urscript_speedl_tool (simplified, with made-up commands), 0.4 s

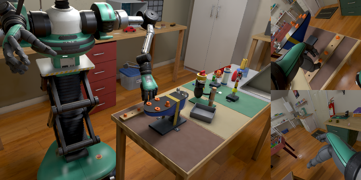R -254 205 557, 81 54 -25, -26 -6 -96, 96, tips 15 -12 123, 21 106 124, 4 106 125, -13 107 122, -28 104 102. L 80 559 947, -1 100 0, -32 0 95, 30, tips 15 -24 124, 24 -69 125, 6 -69 125, -10 -41 66, -21 -39 59. Base. Camera 614, 2 46 89, 100 -5 0

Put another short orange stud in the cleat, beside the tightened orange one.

right: speedl(in_tool([0.000, 0.000, 0.000, 0.00, 0.00, 0.00]), a=5)
right: rq_move(0)
right: set_thumb([0.000, 0.000, 0.000])
right: set_index([0.000, 0.000, 0.000])
right: set_middle([0.000, 0.000, 0.000])
right: set_ring([0.000, 0.000, 0.000])
right: set_little([0.000, 0.000, 0.000])
left: speedl(in_tool([-0.002, 0.001, 0.047, 0.00, 0.00, 0.00]), a=5)
left: rq_move(215)
left: set_thumb([0.000, -0.009, 0.000])
left: set_index([0.000, 0.009, 0.000])
left: set_middle([0.000, 0.011, 0.000])
left: set_ring([0.000, 0.000, 0.000])
left: set_little([0.000, 0.000, 0.000])
set_base([0.000, 0.000, 0.000])
